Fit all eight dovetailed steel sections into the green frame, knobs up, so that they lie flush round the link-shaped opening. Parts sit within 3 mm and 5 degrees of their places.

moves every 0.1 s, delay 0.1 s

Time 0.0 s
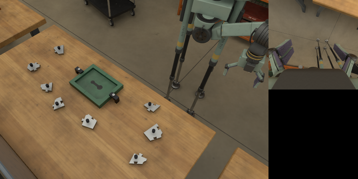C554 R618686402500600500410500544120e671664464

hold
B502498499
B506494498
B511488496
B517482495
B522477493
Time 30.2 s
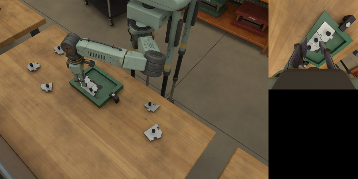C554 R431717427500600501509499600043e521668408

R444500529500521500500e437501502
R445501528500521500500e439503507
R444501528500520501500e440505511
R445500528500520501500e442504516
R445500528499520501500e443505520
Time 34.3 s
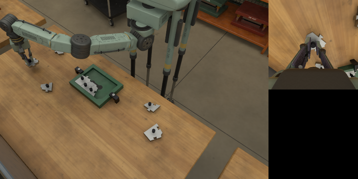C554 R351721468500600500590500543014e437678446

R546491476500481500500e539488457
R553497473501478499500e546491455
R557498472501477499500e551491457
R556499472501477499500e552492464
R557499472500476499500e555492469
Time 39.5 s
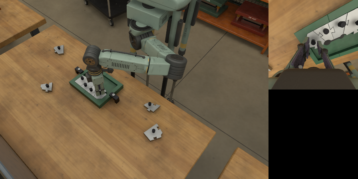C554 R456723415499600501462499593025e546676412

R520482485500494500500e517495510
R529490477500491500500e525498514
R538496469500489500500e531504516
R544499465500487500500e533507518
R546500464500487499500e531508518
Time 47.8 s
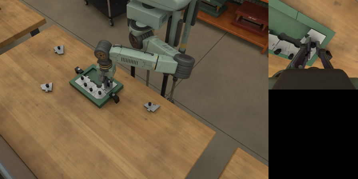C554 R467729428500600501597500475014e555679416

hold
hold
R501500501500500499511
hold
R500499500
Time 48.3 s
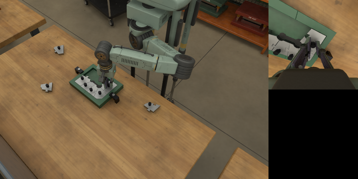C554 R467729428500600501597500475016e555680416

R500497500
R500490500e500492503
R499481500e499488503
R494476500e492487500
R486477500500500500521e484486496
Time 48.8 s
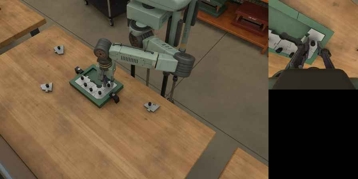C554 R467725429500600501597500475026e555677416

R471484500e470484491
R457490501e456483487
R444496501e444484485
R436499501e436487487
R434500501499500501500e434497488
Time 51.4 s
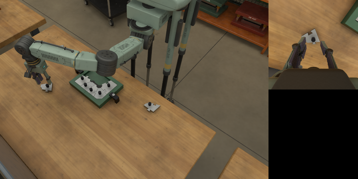C554 R382724430500600500597500475047e470675415

R500517500500500500460
R500514500500500500460
R500510500500500500460
R500504500500500500461
hold
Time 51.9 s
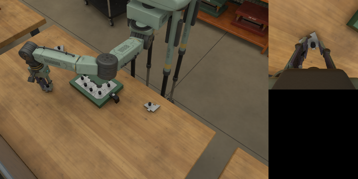C554 R382733430500600500597500475031e470679414

hold
R500500500
hold
hold
R501489500
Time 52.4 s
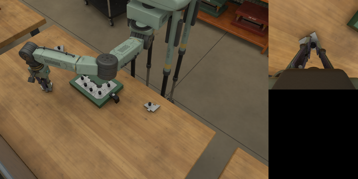C554 R382733430500600500597500475015e470679414

R501476500
R505467501500498501500e505481504
R513465502500496500500
R527471503500493500500
R539481505500490500500
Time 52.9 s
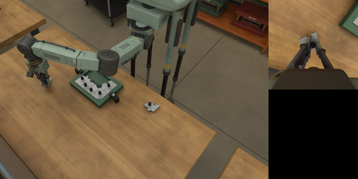C554 R385721430500600500597500478014e473673415

R551491506500487500500e547487488
R558496508500485500500e554487489
R561499509501484499500e553502487
R562500509501484499500e552510488
R562500508501484499500e555506493
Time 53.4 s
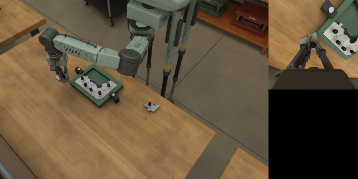C554 R411716434499600499600501502014e498668409

R562499508501484499500e558498500
R562499508501484499500e560498505
R561500508500484499500e560499509
R553500508500486499500e552501511
R545500507501488499500e545503512
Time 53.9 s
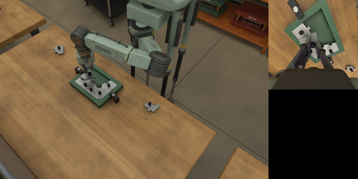C554 R445716438499600499595501531014e529669409

R531501504501491499500
R520504502501494500500
R510510501
R503515501
R500514500
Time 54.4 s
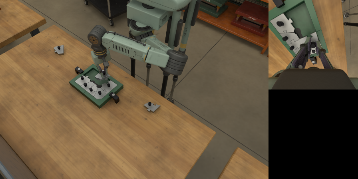C554 R460719441499600500590500544014e545672414

R500509500
R500505500
R500503500
hold
R500500500
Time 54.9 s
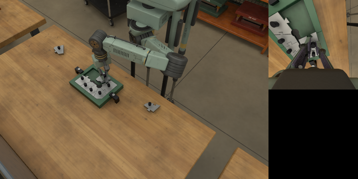C554 R460724441500600500590500544014e545674412

hold
hold
hold
R500499500500498500500
R500500500500494500500e502494503
R500501500500494501500
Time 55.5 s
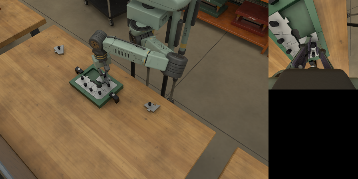C554 R460725441500600500589500546014e545674412

R500502501500497501500
R500502500
R500502500
R500502500
R501503500
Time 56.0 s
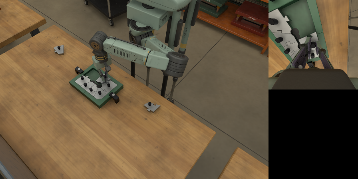C554 R460726441499600500586501550014e546674413

R501504500
R501504501
R501504501
R501504501
R501503500
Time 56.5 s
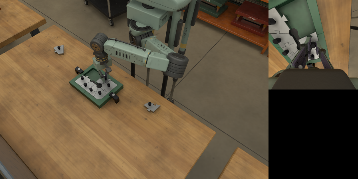C554 R460729441499600500586501550014e547675413

hold
R500500500
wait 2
R500500500500500499511
hold
R500499500
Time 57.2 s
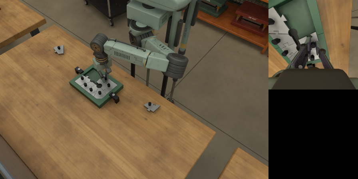C554 R460729441499600500586501550015e546675413

R500497500
R500489501
R501481500e502490504
R505476497e507491506
R510477493500500500521e512496507
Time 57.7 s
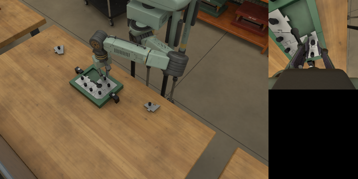C554 R461723441499600500587501550025e546673413

R520483486e523505510
R530490479e533513513
R540495473e545511524
R546499470e550507534
R547500469e546504538
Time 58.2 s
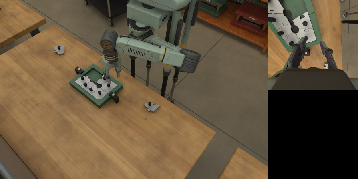C554 R476717430499600500587501550046e561676421

R547500468e540501540
R548500467e536495544
R548500468e529497540
R548500468e523494538
R547500468e518500530
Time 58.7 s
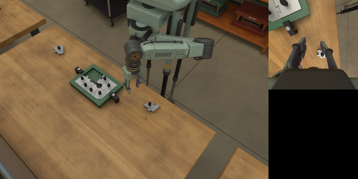C554 R502717413499600500587501550046e583677443

R542500471e512500522
R535501476e507492520
R524502483499500498500e504491514
R515505489e502498506
R507509494
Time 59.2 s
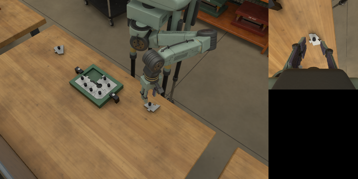C554 R520717401500600500587500550046e589675455

R501510498
R499509500
R499508500
R500506500
R500503500
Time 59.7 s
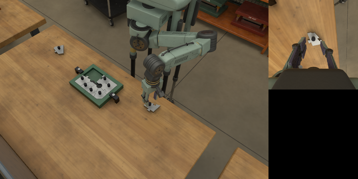C554 R521722400500600500587500550046e590677456

R500502500
hold
hold
hold
R500507502
R499515503
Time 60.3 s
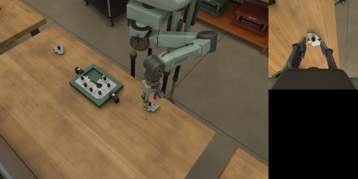C554 R521723400500600500587500550046e590678455

R500519502e503507502
R500519500500500500460e503506502
R500514500500500500460
R500509500500500500460
R500504500500500501460
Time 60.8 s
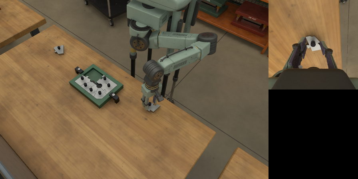C554 R521732400500600500587500550042e592682456

R500501500500500500465
hold
R500500500500500500500
hold
hold
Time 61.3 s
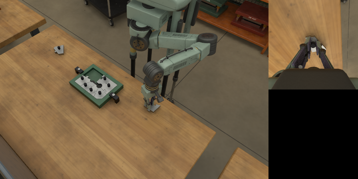C554 R521733400500600500587500550015e592682456

R500488500
R499476501500499500500
R495468503500497500500e495481500
R490467506500494500500e493476500
R479473512500487500500e490474498
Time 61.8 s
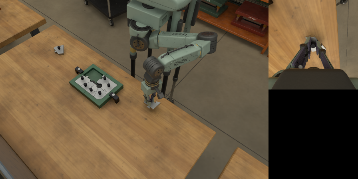C554 R521724401500600500585500552014e591678456

R468482519500480500500e487473496
R458491525500473500500e484478488
R454497528500469500500e482485479
R451499530500468500500e480493470
R451499530500468500500e476499463
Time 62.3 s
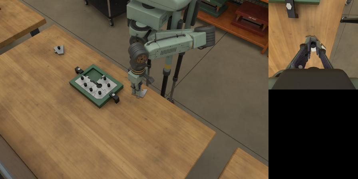C554 R503716411500600500558500581014e583666451

R450500530500468501500e470502459
R451500529500468501500e465502458
R450499530500467501500e458500458
R451499529501468501500e453500460
R451499529501468501500e447499463
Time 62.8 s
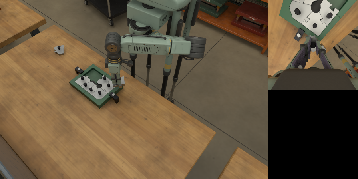C554 R476716428500600499502501600014e566665429

R451499529500468500500e442499465
R457500526500472500500e446500473
R465500521500477501500e454503480
R474501516500482501500e465506485
R484504510500489501500e478506491
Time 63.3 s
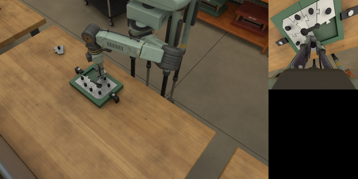C554 R452716442501600500452501588014e537665413

R492510504500495501500e491504496
R498514501500498500500
R501513500
R500510500
R500506500
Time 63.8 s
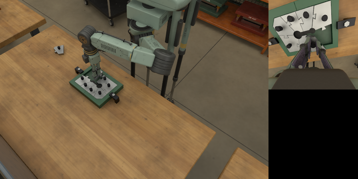C554 R448722445500600499442501582014e531667410

R500503500
hold
R500500500
hold
hold
hold
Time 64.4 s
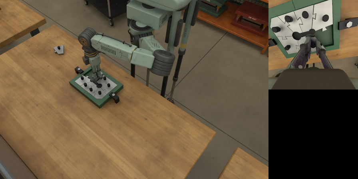C554 R448724445500600499442501582014e531668410

R501499500500499500500
R501500500500497500500e499505498
R500501501499496500500e497508496
R500502501e496510495
R500502500e497509496
R500502500
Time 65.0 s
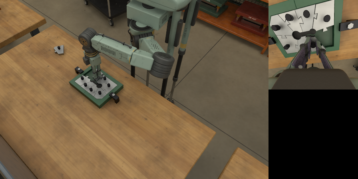C554 R448725445500600498439501579014e530671409

R500502500
R500503500
R500504500
R500504500
R500504500
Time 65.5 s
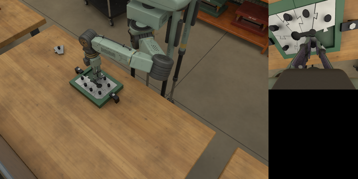C554 R448727445500600498439501579014e530673408

R500504500
R500503500
hold
hold
hold
